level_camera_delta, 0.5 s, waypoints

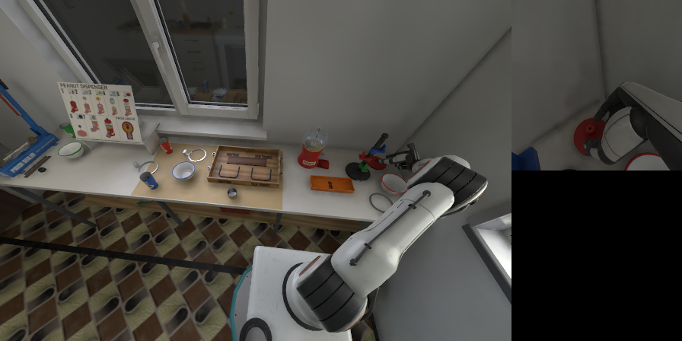R 741 726 652, -32 75 58, 88 0 47, 26, tips 21 33 176, 22 99 178, 9 62 105, -14 57 94, -31 55 85. Base. Camera 1589, 0 79 62, 100 0 0

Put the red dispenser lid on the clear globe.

R508547533501500499501t500500500i500500500m500500500r499500500l500500500 B500500500
